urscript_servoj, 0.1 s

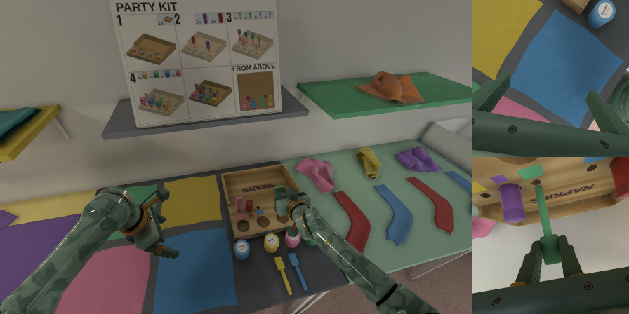R joints 2 26 -20 98 156 37 34, 518 -277 127, 89 0 -45, 0 100 -1, 25. L joints 26 28 -37 110 83 -112 13, 407 123 170, 11 -32 -94, -94 -35 1, 110. Torso joints 445. Base. Head -12 42. Camera 116 -17 709, 73 -16 -67, -21 -98 0
servoj([0.0325, 0.4522, -0.3464, 1.7055, 2.7251, 0.6373, 0.5945]) # right
rq_move(197) # right
servoj([0.4535, 0.4876, -0.6453, 1.9238, 1.4458, -1.9469, 0.2194]) # left
rq_move(0) # left
set_torso([0.445])
set_base([0.000, 0.000, 0.0000])
set_head([-0.2107, 0.7334])

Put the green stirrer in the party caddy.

servoj([0.0368, 0.4578, -0.3544, 1.6986, 2.7198, 0.6326, 0.6104]) # right
rq_move(223) # right
servoj([0.4535, 0.4882, -0.6449, 1.9245, 1.4466, -1.9469, 0.2195]) # left
set_base([0.000, 0.000, 0.0001])
